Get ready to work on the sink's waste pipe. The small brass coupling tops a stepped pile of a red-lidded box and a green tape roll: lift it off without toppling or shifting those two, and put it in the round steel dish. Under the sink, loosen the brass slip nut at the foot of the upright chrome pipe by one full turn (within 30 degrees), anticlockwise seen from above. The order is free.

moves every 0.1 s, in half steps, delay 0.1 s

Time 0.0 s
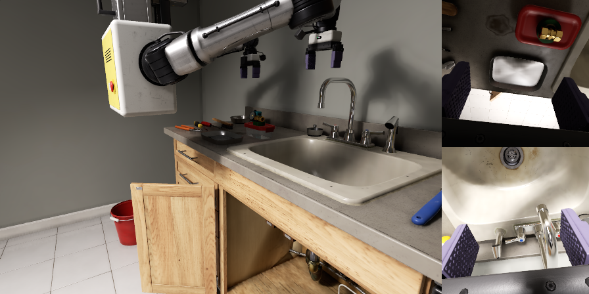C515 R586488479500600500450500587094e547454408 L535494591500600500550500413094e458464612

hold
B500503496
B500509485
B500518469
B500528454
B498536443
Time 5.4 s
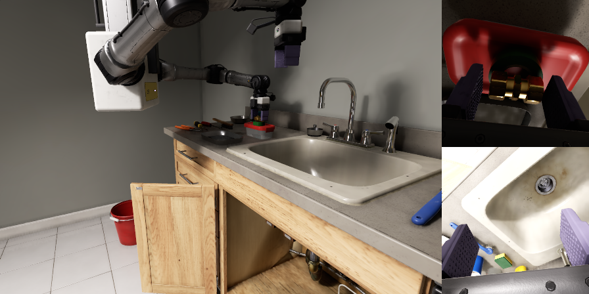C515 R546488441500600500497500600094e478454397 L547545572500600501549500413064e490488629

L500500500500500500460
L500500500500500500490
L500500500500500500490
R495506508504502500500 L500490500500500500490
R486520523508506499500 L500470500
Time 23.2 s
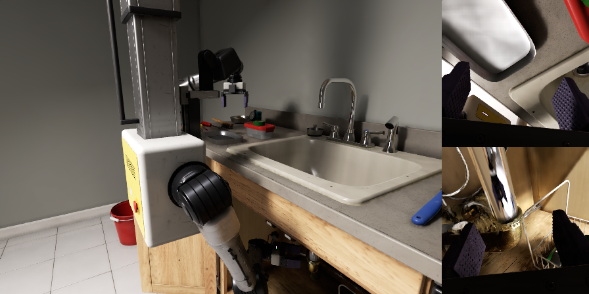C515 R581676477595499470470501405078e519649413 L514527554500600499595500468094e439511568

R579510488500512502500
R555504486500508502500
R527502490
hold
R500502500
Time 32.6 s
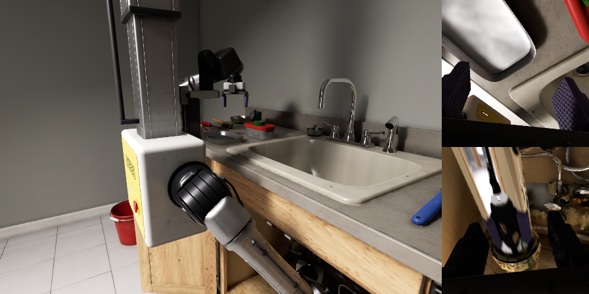C515 R595677480551500586586500449068e553632375 L514527554500600499595500468094e439511568

R502500500500522500500
R502500500502540500500
R502500498502556500500e444550528
R504500494500568500500
R507500492498572500500
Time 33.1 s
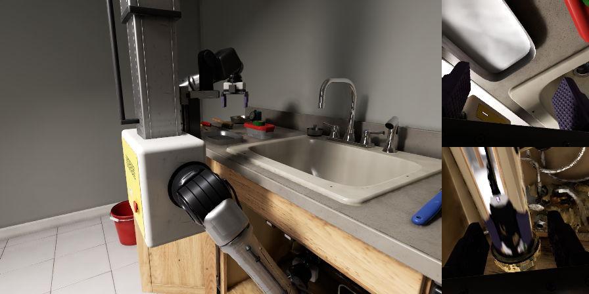C515 R596677479572499570570501428068e544639377 L514527554500600499595500468094e439511568

R507500490498574500500
R505500490500574500500
R503500492500574500500
R501500492500574500500
R499498492500574500500
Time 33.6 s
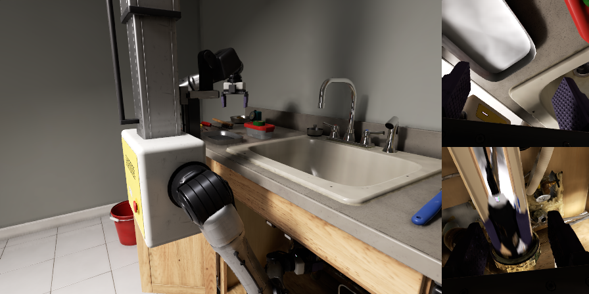C515 R597678477599500511511500401068e529648399 L514527554500600499595500468094e439511568

R499498492500572500500
R498498494500564498500
R496498496500552498500
R496496498500534500460
R498496498500514500460
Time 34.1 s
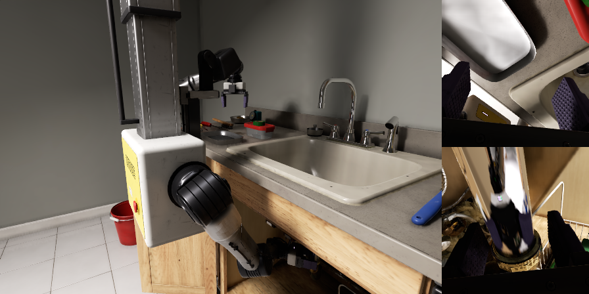C515 R597678475589500454454500411068e525639431 L514527554500600500595500468094e439511568

R498500496500504500460
hold
hold
R502498504500498500460
R502498502500498500460
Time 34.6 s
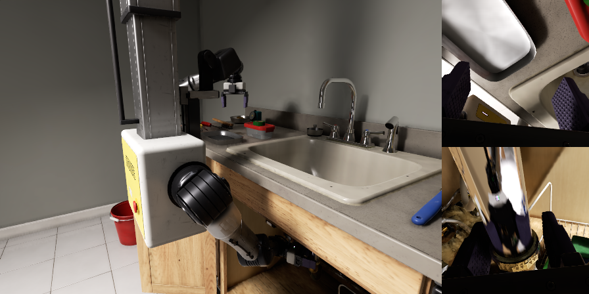C515 R596678474585500448448500415053e525636436 L514527554500600499595500468094e439511568

R500498500500500500490
R502498500500492498490
R502498502500478498490
R504500504500460500500
R506498506500444498500
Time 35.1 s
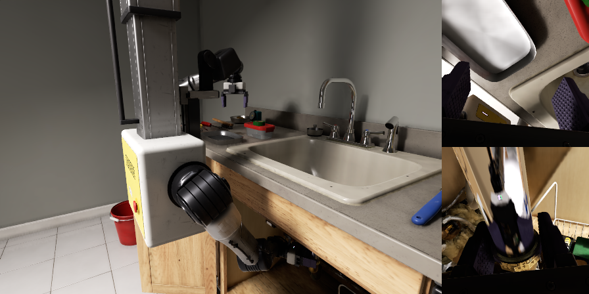C515 R596678475589500454454500411049e524640430 L514527554500600499595500468094e439511568

R505498508500432498500
R503498508502428498500e530522368
R503498508502428498500
R501498510502428498500
R499498510502428498500
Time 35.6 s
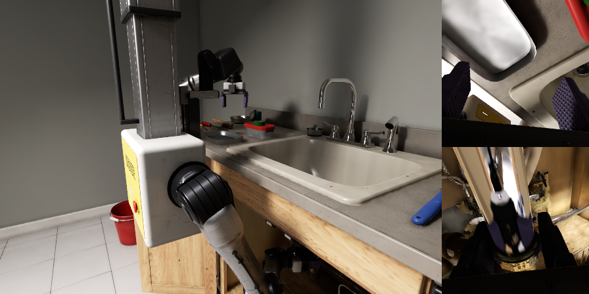C515 R597678477599501512512499401049e529648398 L514527554500600499595500468094e439511568

R499498508504428498500
R497496508504428498500
R495496508502428500500
R496498506502436500500
R498498504502450500500
